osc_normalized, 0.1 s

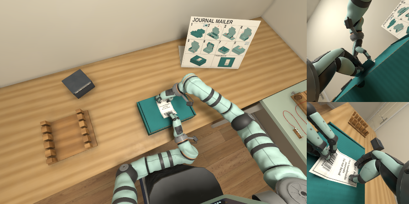R 531 -40 88, 0 0 -100, 23 97 0, 30, tips 12 17 104, 18 59 105, 3 60 105. L 446 -51 93, 81 10 -58, -57 -10 -81, 0, tips 12 -36 104, 17 -44 105, 3 -45 105. Base. Camera 293 147 774, 33 -18 -93, -27 -96 9

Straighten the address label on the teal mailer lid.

[0.000, 0.000, 0.000, 0.000, 0.000, 0.000, 0.26, 0.000, 0.000, 0.000, 0.000, 0.008, 0.001, 0.000, 0.000, 0.000, 0.003, 0.002, 0.005, 0.000, 0.000, 0.000, 1.00, 0.000, 0.013, 0.003, 0.001, -0.014, 0.004, 0.001, -0.006, 0.000, 0.000, 0.000, 0.000]
